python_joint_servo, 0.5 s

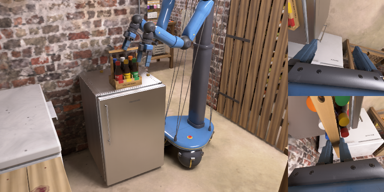R joints -20 21 107 -12 -101 20, 599 -78 1136, 48 -5 -88, 9 100 -1, 21. L joints 0 28 94 0 -109 0, 621 215 1110, 23 0 -97, 0 100 0, 94. Torso joints 831. Base. Camera 1426 1537 1626, -47 -77 -44, -85 53 -1
right.servo_j([-0.345, 0.362, 1.861, -0.212, -1.759, 0.341])
right.gripper.move(0.021)
left.servo_j([0.000, 0.482, 1.648, 0.002, -1.900, -0.002])
left.gripper.move(0.094)
torso.move(0.831)
base.move(0.000, 0.000, 0.000)

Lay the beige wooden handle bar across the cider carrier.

right.servo_j([-0.345, 0.343, 1.844, -0.210, -1.723, 0.348])
right.gripper.move(0.000)
